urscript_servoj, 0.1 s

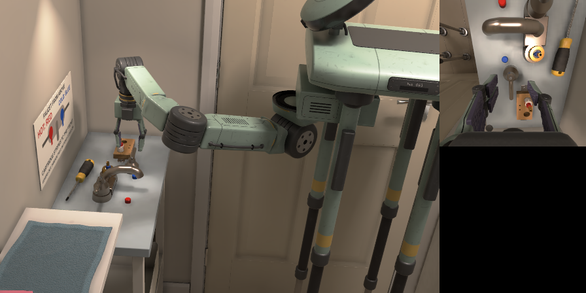R joints -44 104 84 103 75 92 27, 713 -77 105, 1 1 -100, 100 6 1, 58. Torso joints 616. Camera 331 1394 954, 6 -87 -49, -99 -10 6
servoj([-0.7652, 1.8211, 1.4691, 1.7937, 1.3166, 1.6115, 0.4629])
rq_move(132)
set_torso([0.616])

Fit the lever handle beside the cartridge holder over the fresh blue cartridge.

servoj([-0.7654, 1.8007, 1.4925, 1.8159, 1.3339, 1.5856, 0.4213])
